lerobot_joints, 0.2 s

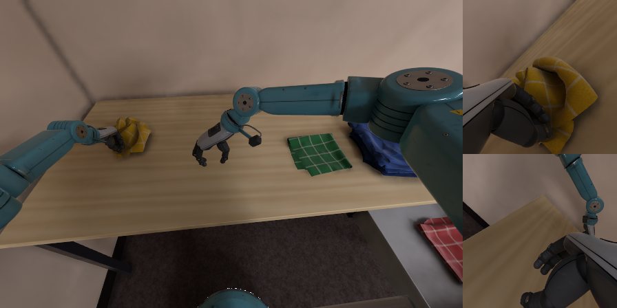R joints 99 19 -106 81 118 -44 -42, 508 14 903, 0 0 -100, 0 100 0, 42, tips 15 18 124, 21 75 125, 4 76 125. L joints 71 36 -67 40 70 -38 3, 693 399 804, 4 0 -100, -100 0 -4, 3, tips 15 -38 124, 21 -57 126, 4 -56 125. Torso joints 277. Base. Head -6 49. Camera 158 -8 1329, 66 -7 -75, -10 -99 0
{"right_j1.pos": 99.3, "right_j2.pos": 19.0, "right_j3.pos": -106.0, "right_j4.pos": 80.8, "right_j5.pos": 117.6, "right_j6.pos": -43.7, "right_j7.pos": -41.8, "right_grip.pos": 44, "right_thumb_x.pos": 14.8, "right_thumb_y.pos": 18.4, "right_thumb_z.pos": 124.2, "right_index_x.pos": 21.4, "right_index_y.pos": 74.9, "right_index_z.pos": 125.4, "right_middle_x.pos": 4.1, "right_middle_y.pos": 75.5, "right_middle_z.pos": 125.4, "left_j1.pos": 71.3, "left_j2.pos": 35.7, "left_j3.pos": -66.8, "left_j4.pos": 39.7, "left_j5.pos": 69.5, "left_j6.pos": -37.8, "left_j7.pos": 2.5, "left_grip.pos": 3, "left_thumb_x.pos": 15.1, "left_thumb_y.pos": -38.4, "left_thumb_z.pos": 124.3, "left_index_x.pos": 21.3, "left_index_y.pos": -57.4, "left_index_z.pos": 126.0, "left_middle_x.pos": 3.8, "left_middle_y.pos": -55.7, "left_middle_z.pos": 125.2, "t1.pos": 277.0, "forward.pos": 0.0, "left.pos": 0.0, "turn_left.pos": 0.0, "pan.pos": -5.7, "tilt.pos": 48.7}

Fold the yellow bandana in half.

{"right_j1.pos": 99.3, "right_j2.pos": 19.0, "right_j3.pos": -106.0, "right_j4.pos": 80.8, "right_j5.pos": 117.5, "right_j6.pos": -43.7, "right_j7.pos": -41.8, "right_grip.pos": 43, "right_thumb_x.pos": 15.0, "right_thumb_y.pos": 19.0, "right_thumb_z.pos": 124.2, "right_index_x.pos": 21.3, "right_index_y.pos": 74.5, "right_index_z.pos": 125.4, "right_middle_x.pos": 4.1, "right_middle_y.pos": 75.6, "right_middle_z.pos": 125.3, "left_j1.pos": 71.2, "left_j2.pos": 37.5, "left_j3.pos": -67.1, "left_j4.pos": 43.1, "left_j5.pos": 68.3, "left_j6.pos": -38.6, "left_j7.pos": 4.9, "left_grip.pos": 12, "left_thumb_x.pos": 15.0, "left_thumb_y.pos": -32.3, "left_thumb_z.pos": 124.3, "left_index_x.pos": 21.2, "left_index_y.pos": -61.5, "left_index_z.pos": 125.5, "left_middle_x.pos": 3.8, "left_middle_y.pos": -61.5, "left_middle_z.pos": 125.4, "t1.pos": 277.1, "forward.pos": -0.1, "left.pos": -0.2, "turn_left.pos": 0.0, "pan.pos": -5.8, "tilt.pos": 48.7}
